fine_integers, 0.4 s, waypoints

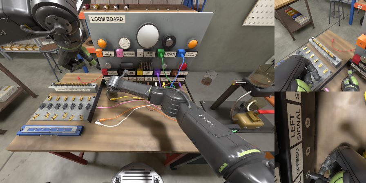R 615 210 49, 65 72 -26, 0 -34 -94, 0, tips 17 36 107, 18 57 109, 7 45 62, -10 43 56, -22 42 51. L 440 188 318, 31 -27 -91, -33 -93 16, 11, tips 18 -28 106, 17 -65 108, 7 -44 74, -10 -40 66, -22 -39 59. Base. Head 0 47. Camera 103 3 539, 68 0 -73, 0 -100 0
61482,20986,4939,-18284,4657,-6742,30,1729,3554,10658,1829,5659,10917,673,4508,6229,-983,4291,5619,-2182,4177,5128,43973,18774,31753,28388,-4388,5161,1115,1752,-2824,10634,1747,-6511,10763,662,-4368,7398,-981,-4039,6590,-2162,-3860,5938,0,0,0,-3,8215

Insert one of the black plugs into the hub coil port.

62300,20791,5110,-18269,4655,-6796,0,2030,5454,9459,2229,3759,9617,672,4440,6270,-993,4315,5605,-2148,4178,5126,43956,18760,31762,28388,-4388,5165,1121,1758,-2805,10636,1718,-6545,10758,661,-4371,7410,-984,-4041,6572,-2122,-3894,5951,-2,-3,-1,19,8215
